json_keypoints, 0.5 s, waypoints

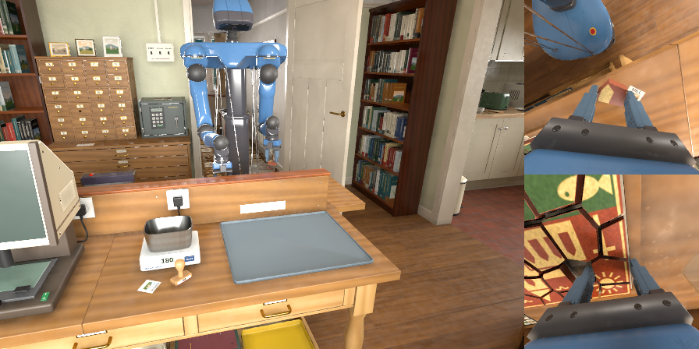R 554 -3 38, 16 4 -99, -27 96 0, 65. L 270 246 95, 0 0 -100, 35 94 0, 49. Base. Camera 2057 244 642, -94 -3 -34, -3 100 0
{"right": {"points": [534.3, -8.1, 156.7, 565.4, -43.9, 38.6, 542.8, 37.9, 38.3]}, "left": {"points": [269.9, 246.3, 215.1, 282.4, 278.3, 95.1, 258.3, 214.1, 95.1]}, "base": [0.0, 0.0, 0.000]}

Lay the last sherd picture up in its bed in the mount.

{"right": {"points": [508.8, -31.2, 202.8, 536.9, -68.0, 84.2, 518.1, 14.7, 84.4]}, "left": {"points": [307.9, 189.4, 226.4, 330.9, 214.7, 107.7, 305.5, 161.5, 106.1]}, "base": [-0.1, 0.1, 0.000]}
